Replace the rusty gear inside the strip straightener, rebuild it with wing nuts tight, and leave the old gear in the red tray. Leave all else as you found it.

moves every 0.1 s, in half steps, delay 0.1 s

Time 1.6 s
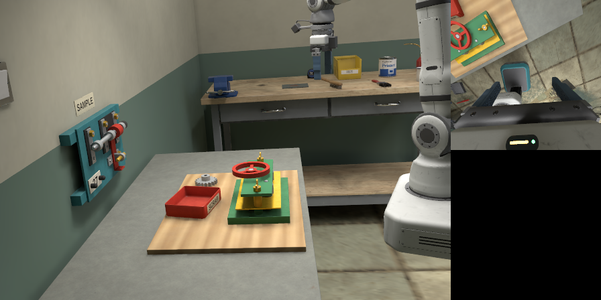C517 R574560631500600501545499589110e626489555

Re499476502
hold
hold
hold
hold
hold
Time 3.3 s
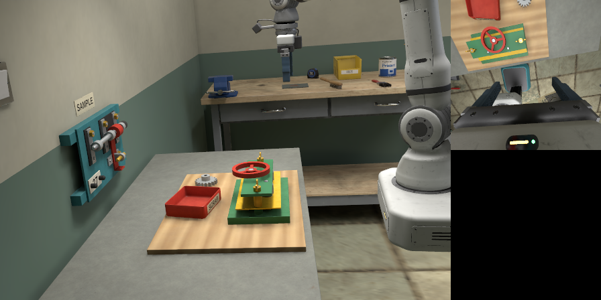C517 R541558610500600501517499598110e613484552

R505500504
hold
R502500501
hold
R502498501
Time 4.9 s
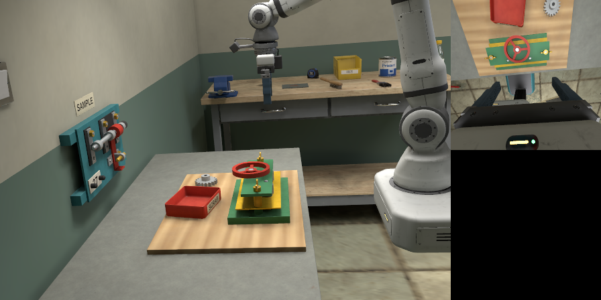C517 R524570587500600501511499599110e606484551

R490526484
R497512495
hold
hold
hold
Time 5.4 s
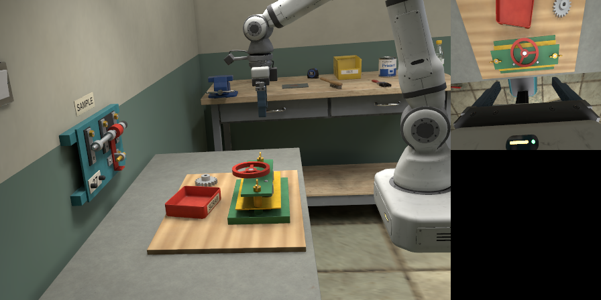C517 R521576582500600500510500599110e603485552

hold
hold
R493522505500500500475
R485548509
R476572511
R472584513
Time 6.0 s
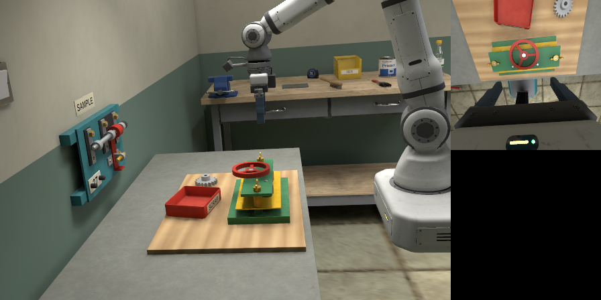C517 R519582583500600499510501599098e600486553

R470592515
R472594516503500500500
R473592515
R476588511
R483580509
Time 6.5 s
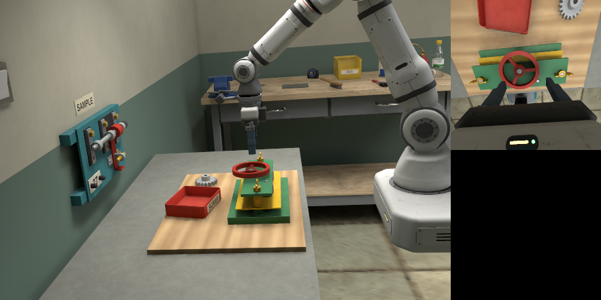C517 R512607587501600500510499600085e583492559

R491568505
R496552502
R500538500
R500522500
hold
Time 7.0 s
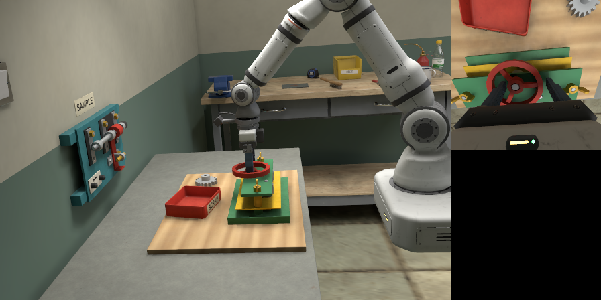C517 R510622588500600500510499600085e573497563

hold
R500498500500500500460
R500498500500500500460
R500500500500500500460
R501500498500500500460
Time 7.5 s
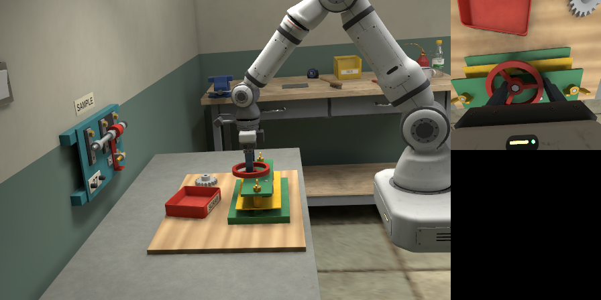C517 R510622587500600500510499600071e572498564

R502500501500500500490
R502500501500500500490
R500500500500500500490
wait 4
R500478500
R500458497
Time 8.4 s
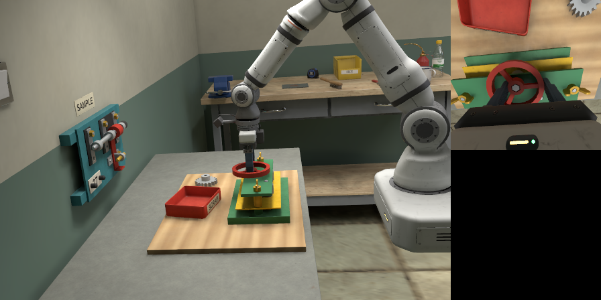C517 R510622587501600501510499600071e572498563

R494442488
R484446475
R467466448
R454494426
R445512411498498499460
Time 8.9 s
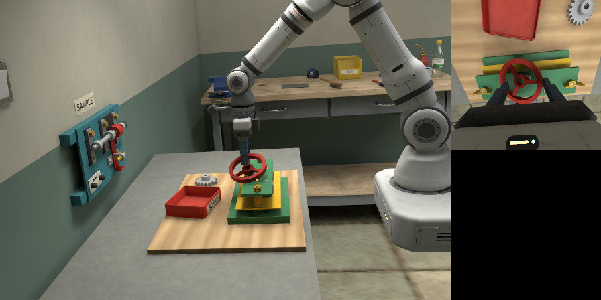C517 R505611580500600501510499599073e576495559

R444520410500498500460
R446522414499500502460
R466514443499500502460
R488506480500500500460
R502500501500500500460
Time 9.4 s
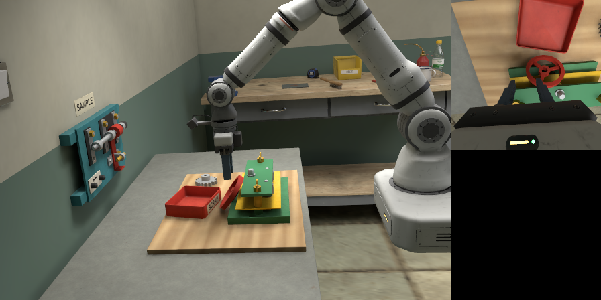C517 R493615561500600501509499600038e567499552

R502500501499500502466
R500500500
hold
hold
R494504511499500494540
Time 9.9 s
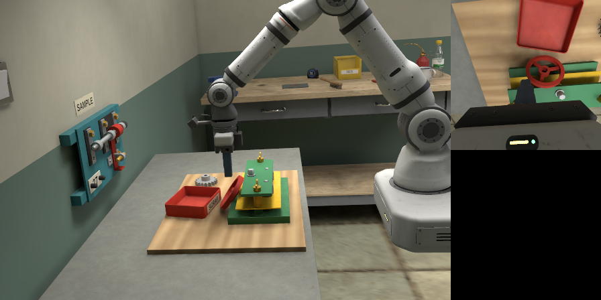C517 R493615561500600501509499600000e567499552

R488510521497498488540
R480516535495496478540
R477520545492496471540
R478526551492494465540
R483530550491494460540
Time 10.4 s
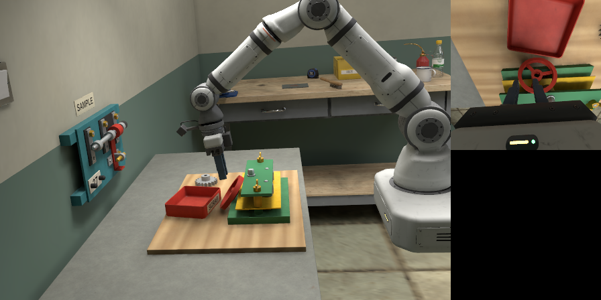C517 R489618569517598496507502600033e557507556

R490530545492494458540
R497528539492494458539
R506526528494494459500
R512526520494494462500
R516522512496494466500
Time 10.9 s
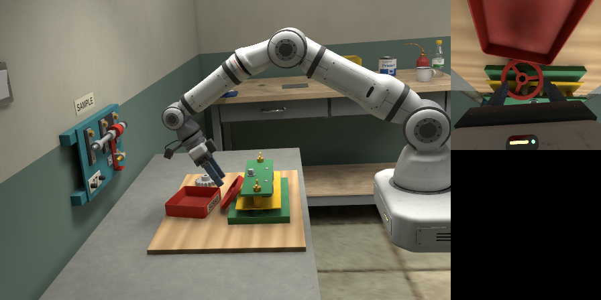C517 R488626579552585492503508600078e538530565

R519518508497494472500
R516514502498496483500
R510512500
R506506499
hold
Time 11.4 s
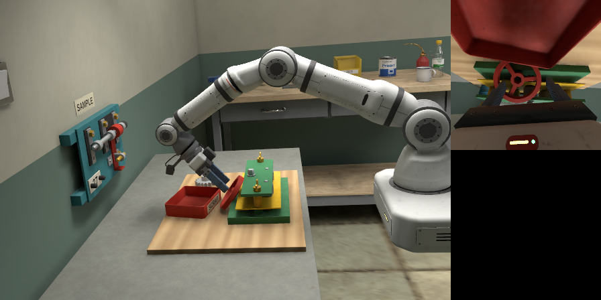C517 R491630581566575492502510600085e532542566

hold
R502500501
hold
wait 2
R507506498
R512514497
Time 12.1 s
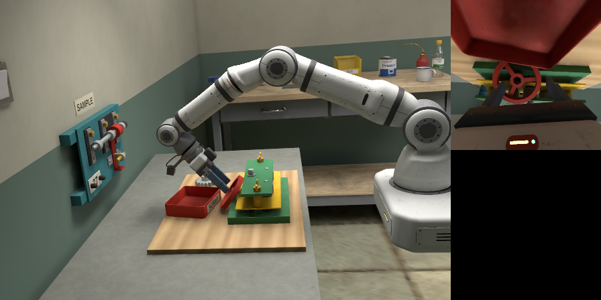C517 R492631581566575492502510600085e532541566

R517516498
R516516500
R514514498498500499500
R508510499
R507508501
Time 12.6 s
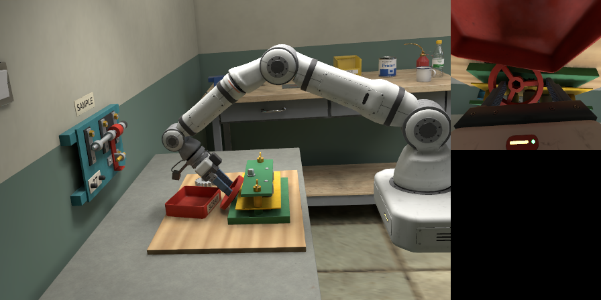C517 R495635580566574491502510599085e533540566

R507506501
hold
hold
R500498500500500500460
R500500500500500500460
R500500500500500500460
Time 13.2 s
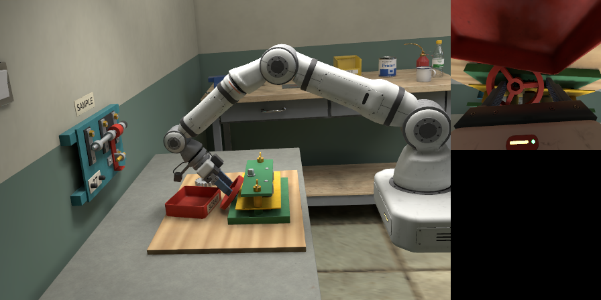C517 R496636580566574491502510599085e533540567

R500500500500500500460
R500498500500500500460
R500498500500500500490
R500498500500500500490
R500498500500500500490
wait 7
R500496500
hold
hold
R501476498
R501456498
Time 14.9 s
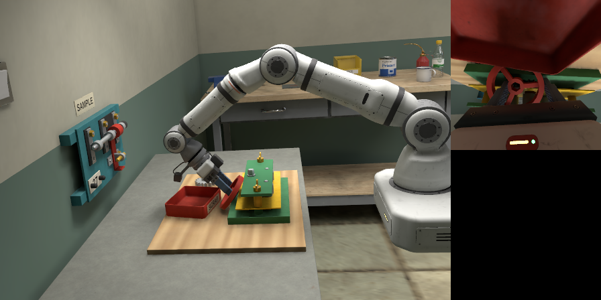C517 R496636580566574491502510599071e533540567

R500442497499500502500
R498440493499502504500
R492452478500502513500
R485470460501504524500
R479490445504506534500
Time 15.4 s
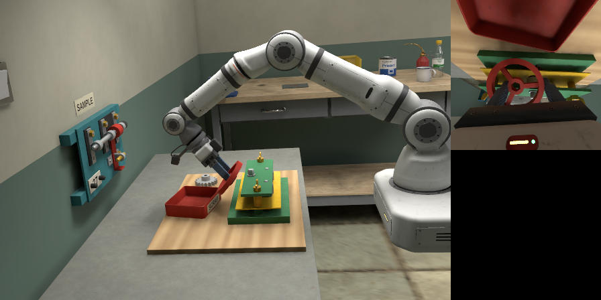C517 R495623577561579491502510599071e537531565

R474502439503506538500
R474508436505506539500
R474508436505506539500
R476508437505506539500
R474510439505506539500
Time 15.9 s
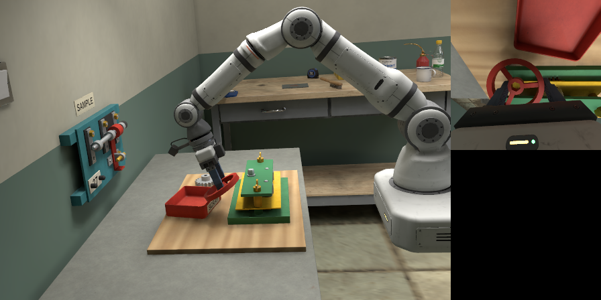C517 R488625561530595493505506600071e546517556

R473518441506506538500
R475526442506506538500
R476534443507506536500
R478540444507504533500
R478544450506504531500
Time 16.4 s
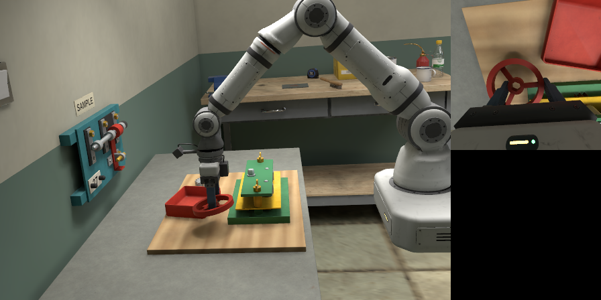C517 R482632546496600499509502600071e552510547

R482546458505504527500
R490544474504502518500
R496540489
R498526496500500503500
R498512499499500502514
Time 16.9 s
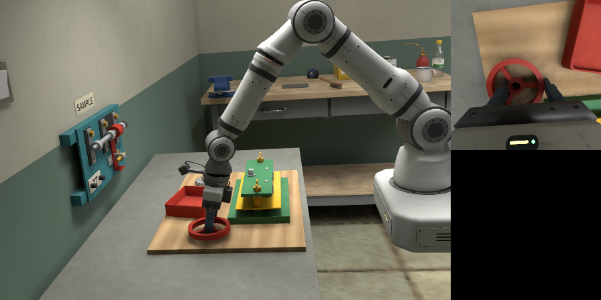C517 R478644538480598503511500599071e549513540

hold
R502500501500500500500
hold
hold
hold
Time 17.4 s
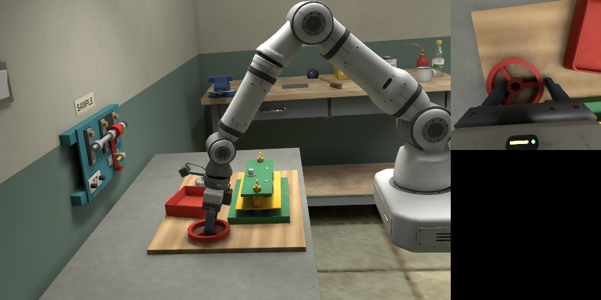C517 R478644538479598502511500599085e549514540

hold
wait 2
R500474500
R502446501500502500460
R515422507500512497460
R531416512499524494460
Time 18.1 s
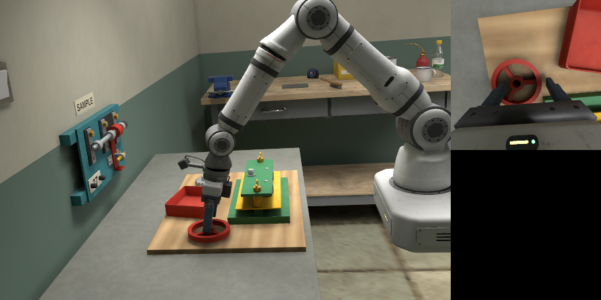C517 R478637538479598503512500599085e552511540

R551424520499540492460
R569436526496554489461
R576444529494562488500
R579448529493564487500
R580454530493566487500
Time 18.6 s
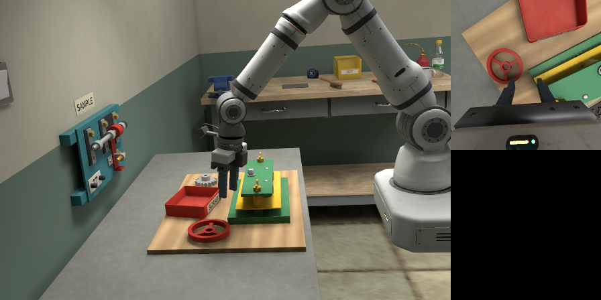C517 R494619544490599506553500585042e567499543

R579462529491564488500
R570480525490556490500
R555502518491544493500
R530526511495526496500
R509542505
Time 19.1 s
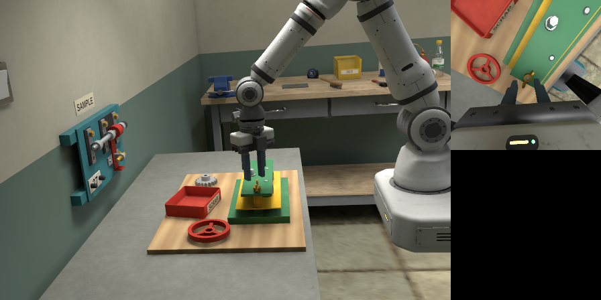C517 R511614550499600500587500550034e580492547

R500534500
R498516499
hold
hold
hold
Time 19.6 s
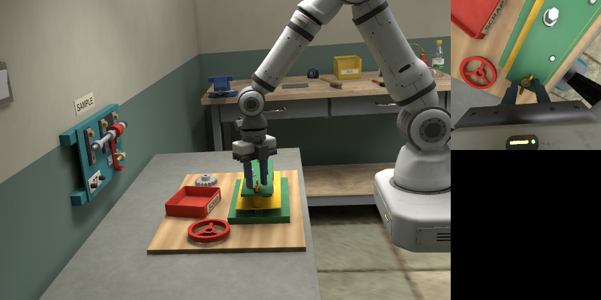C517 R512620550500600500587500549034e576494547

hold
hold
R500500500500460500500
R500500500500418500500
R500500500500398500500
R502500501500396500500
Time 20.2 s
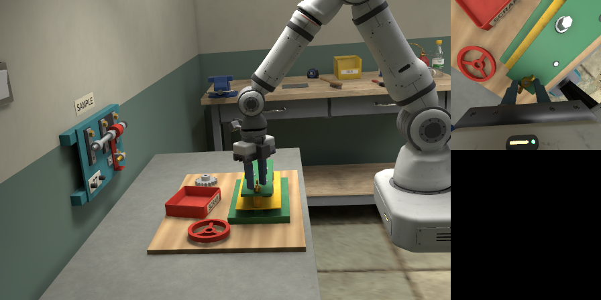C517 R512620550500600500570500571034e576494547

R499500502500392500500
R500500500500396500528
R500500500500434500500
R500500500500474500500
hold
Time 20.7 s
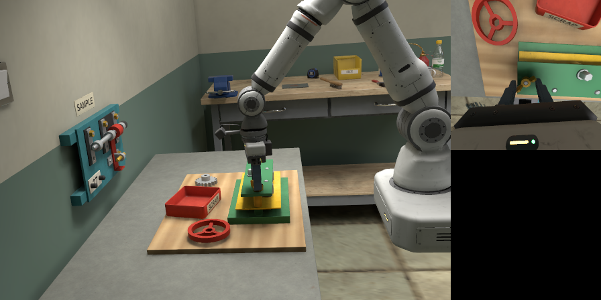C517 R512620550500600500493500600045e576494547

hold
hold
hold
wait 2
R513496490
R519494479
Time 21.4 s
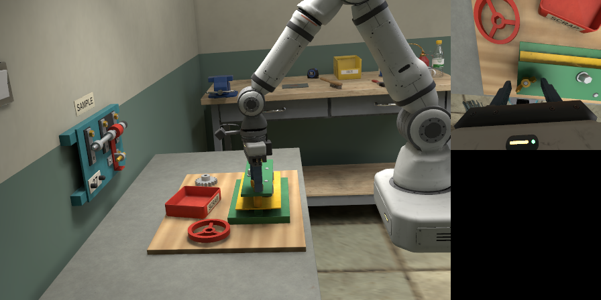C517 R512620550500600500491500600062e576494547

R493494479500496500500
R458498482500492500500
R454502464500490500500
R480500441500490500500
R524498440500490500500
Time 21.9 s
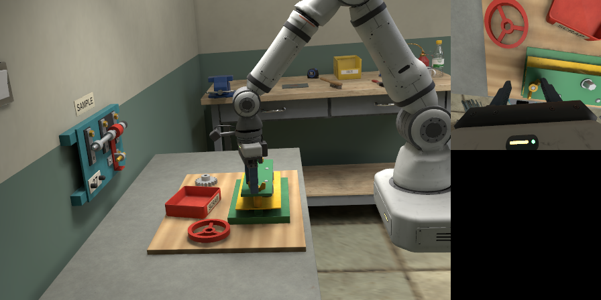C517 R508619545500600500487500599063e574495545

R555498459500490500500
R567498499500490500500
R558498536498490499500
R526498561498490499500
R488498564500490500500
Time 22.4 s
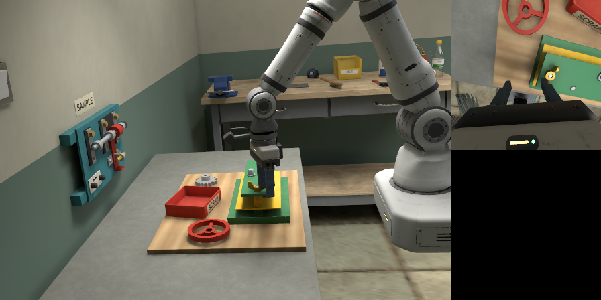C517 R519619539500600501477499597062e581491543

R453500540500490500500
R438500507500490500500
R451500469501490498500
R476498443502490501500
R519498441502490501500
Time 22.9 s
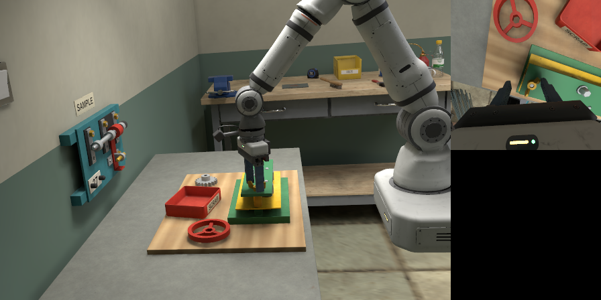C517 R510619545500600500468500595063e575494545

R551498458500490500500
R566498494498490499500
R562498531497490500500
R530498559500490500500
R492498565500490500500
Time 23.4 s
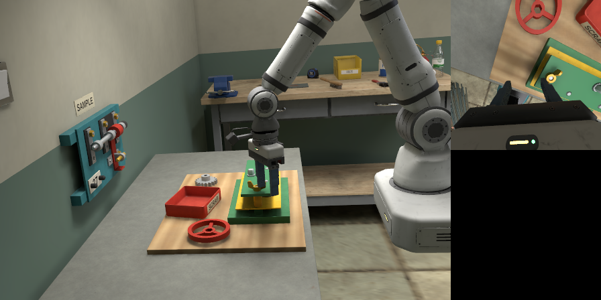C517 R520618539500600500459500591062e583491543

R455500544501490498500
R439500513501492498500
R448500472500490500500
R472500445500490500500
R514498440502490501500
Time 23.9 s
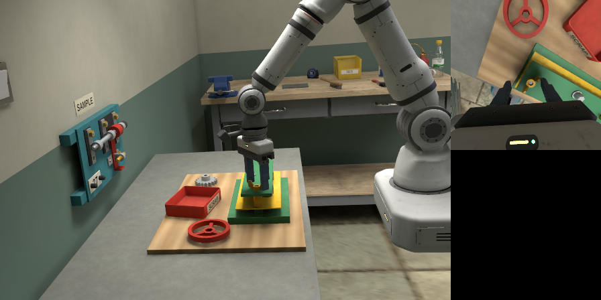C517 R511618546500600500451500587063e577493545

R547498456502490501500
R566498491499490502500
R562498528498490499500
R534498557498490499500
R498500567500490500500
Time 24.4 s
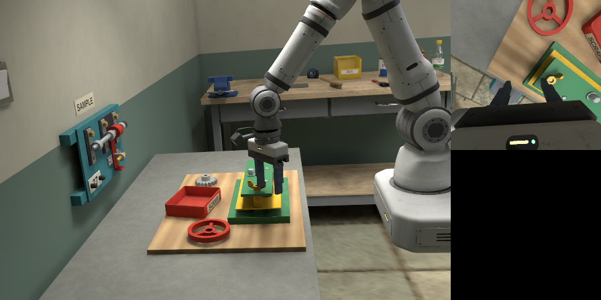C517 R521618540500600501443499582062e584490543

R460500547500490500500
R440500519501490498500
R445500477501490498500
R467498446502490501500
R507498439500490503500
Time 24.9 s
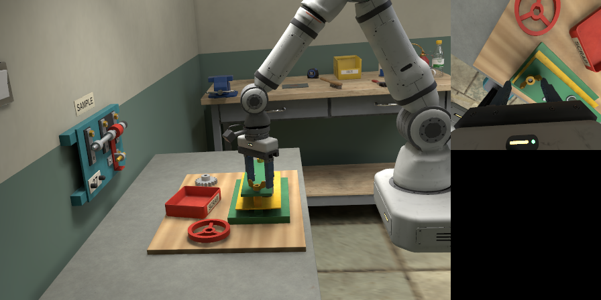C517 R513618548501600500436500577063e578493546

R543498452499490502500
R564498490500490500500
R564498522500490500500
R538498555498490499500
R502498568498492499500
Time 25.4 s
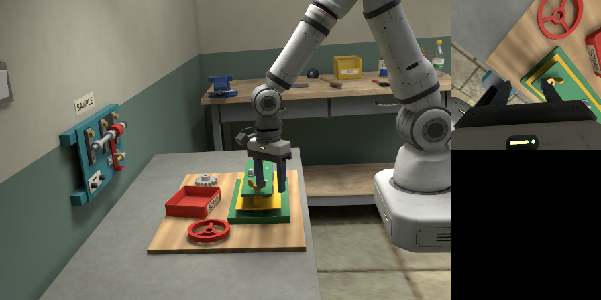C517 R522618541499600501429499570063e585490543

R460500557501494498500
R434504535
R441512510
R465518493500502500500
R487512490
